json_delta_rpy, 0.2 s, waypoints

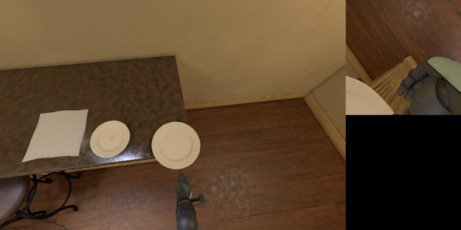R 344 -23 187, 88 40 -27, -13 -33 -93, 30, tips 15 24 125, 22 69 125, 5 69 125, -13 70 121, -33 71 110. Base. Head 9 62. Camera 264 10 979, 47 7 -88, 15 -99 0

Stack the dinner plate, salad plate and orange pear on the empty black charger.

{"arm": {"position": {"x": 0.6, "y": 0.1, "z": -5.5}, "rotation": {"roll": 7.8, "pitch": 1.9, "yaw": -9.4}, "grip": 0.31, "thumb": {"thumb_x": -0.1, "thumb_y": -0.4, "thumb_z": -0.2}, "index": {"index_x": 0.0, "index_y": 0.6, "index_z": -0.5}, "middle": {"middle_x": 0.0, "middle_y": -0.1, "middle_z": 0.0}, "ring": {"ring_x": -0.4, "ring_y": 0.3, "ring_z": 0.5}, "little": {"little_x": -0.4, "little_y": -0.2, "little_z": 0.0}}, "base": {"forward": -0.1, "left": 0.1, "turn_left": 0.0}, "head": {"pan": 0.1, "tilt": 0.0}}
